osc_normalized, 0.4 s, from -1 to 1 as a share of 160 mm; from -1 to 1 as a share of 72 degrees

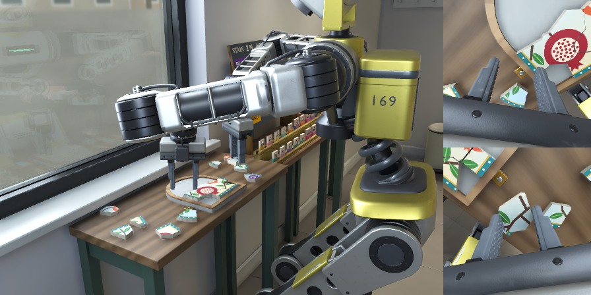R 327 -116 71, 0 0 -100, 75 -66 0, 38. L 394 90 58, 3 2 -100, -91 -42 -4, 46. Base. Camera -106 953 488, 39 -86 -32, -91 -40 -3

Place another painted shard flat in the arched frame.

[0.213, 0.321, 0.000, 0.001, -0.002, 0.610, 0.39, 0.349, 0.268, 0.003, -0.017, 0.017, 0.356, 0.16, 0.000, 0.000, 0.000]
